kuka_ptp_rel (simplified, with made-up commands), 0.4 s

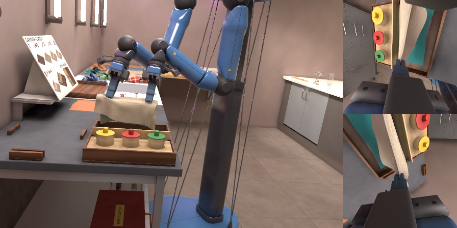R joints -35 22 92 3 -86 -115, 550 119 1029, 35 30 -89, 42 80 43, 2. L joints -20 -6 128 -27 -111 -20, 411 192 1028, 27 34 -90, -42 -80 -43, 2. Torso joints 796. Base. Camera 859 1256 1286, -45 -86 -26, -89 44 10

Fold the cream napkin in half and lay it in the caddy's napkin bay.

R: PTP_REL {A1 -4.05, A2 8.13, A3 -14.74, A4 -0.11, A5 5.19, A6 -1.95}
R: GRIP(2.4)
L: PTP_REL {A1 9.56, A2 1.32, A3 -2.86, A4 2.22, A5 0.13, A6 -2.24}
L: GRIP(3.0)
